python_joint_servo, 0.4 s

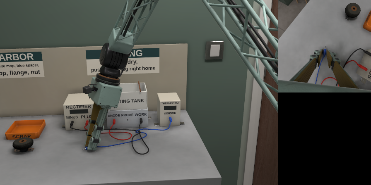R joints -13 36 107 32 34 -97, 760 269 28, 4 32 -95, 99 -12 0, 24. Torso joints 22. Base. Camera -244 693 584, 80 -51 -32, -55 -84 -2
arm.servo_j([-0.222, 0.629, 1.874, 0.560, 0.600, -1.687])
arm.gripper.move(0.024)
torso.move(0.022)
base.move(0.000, 0.000, 0.000)

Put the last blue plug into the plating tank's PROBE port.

arm.servo_j([-0.220, 0.630, 1.875, 0.562, 0.600, -1.692])
arm.gripper.move(0.014)
